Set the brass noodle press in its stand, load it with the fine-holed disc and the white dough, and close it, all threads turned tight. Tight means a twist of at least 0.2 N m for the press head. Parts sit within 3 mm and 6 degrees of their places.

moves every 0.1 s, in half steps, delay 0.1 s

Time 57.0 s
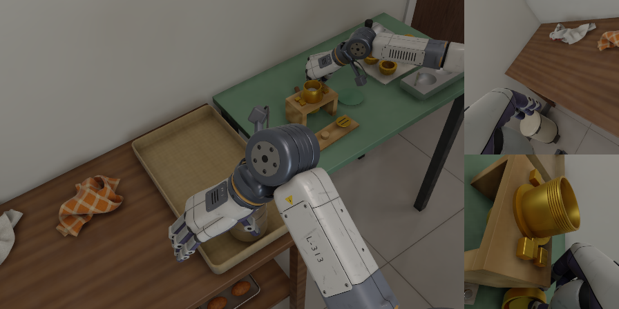C548 R540727523494590543401500487001t514533624i516555626m506544565r490541558l479540553e638676468 L477648340500600500600500508096t515512623i521394624m504394625r487393622l472396602e540635277

R422486495500508500500t504523492m500501498r499501499e438474526
R425498495500508500500
R446510497500506500500l500501499
R473514497r500501499
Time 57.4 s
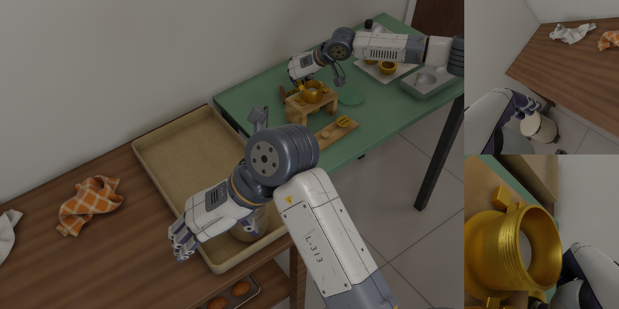C548 R526726522497590543400500493002t515533624i516555626m506545563r490542557l478541552e627671472 L477648340500600500600500508096t515512623i521394624m504394625r487393622l472396602e540635277

R492508500501502501500
hold
hold
hold
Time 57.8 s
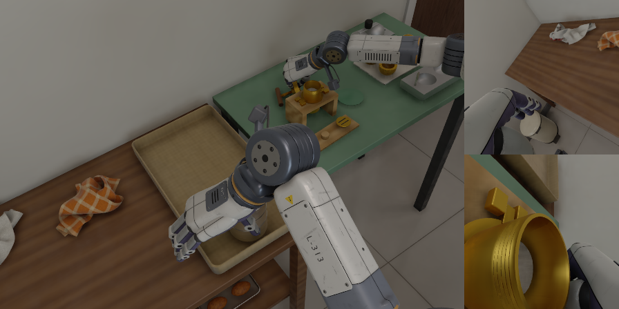C548 R524727522497590544400500494002t515533624i516555626m506545563r490542556l478541551e624671473 L477647340500600500600500508096t515512623i521394624m504394625r487393622l472396602e540635277

R499500499t502517494i503483493
Rt501506498i501494498
Rt500499500i500501500
Rt500497500i499503500
Rt500495500i499504500
